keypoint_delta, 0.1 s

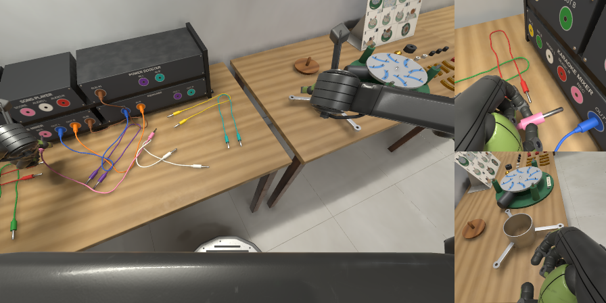R 244 371 432, -23 67 71, 97 17 16, 14, tips 17 27 106, 17 68 108, 6 44 74, -10 40 66, -22 39 59. L -612 547 347, -3 84 55, 94 -17 31, 0, tips 18 -36 106, 19 -56 108, 6 -45 62, -10 -43 56, -22 -42 51. Base. Head 0 58. Camera 641, 0 85 52, 100 0 0

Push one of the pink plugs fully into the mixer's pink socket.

R500500500496499499505501501t500500500i500500500m500500500r500500500l500500499 L474530509497503496490505490t504472478i508531471m500500499r500500499l500500500 B500500500
